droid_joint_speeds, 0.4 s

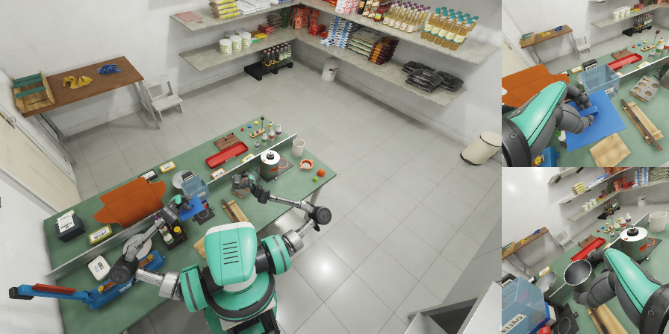R joints 126 78 -76 137 69 -69 125, 494 -162 1154, 52 68 -52, 79 -61 -1, 51, tips 15 13 124, 24 78 125, 6 79 125, -10 43 56, -22 42 51. L joints 132 57 -60 118 98 -99 85, 410 128 1209, 9 -40 -91, -98 -20 -1, 11, tips 15 -34 124, 24 -59 125, 7 -60 125, -10 -43 56, -22 -42 51. Torso joints 166. Base. Camera -246 60 2216, 59 -24 -77, -37 -93 1

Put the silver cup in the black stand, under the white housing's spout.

[0.00, 0.01, 0.00, 0.00, 0.00, 0.01, -0.01, 0.63, 0.000, 0.000, 0.000, 0.000, 0.000, 0.000, 0.000, 0.000, 0.000, 0.000, 0.000, 0.000, 0.000, 0.000, 0.000, 0.02, -0.09, -0.02, -0.15, -0.08, 0.01, 0.03, 1.00, 0.000, 0.000, 0.000, 0.000, 0.000, 0.000, 0.000, 0.000, 0.000, 0.000, 0.000, 0.000, 0.000, 0.000, 0.000, 0.000, 0.000, -0.001, 0.000]
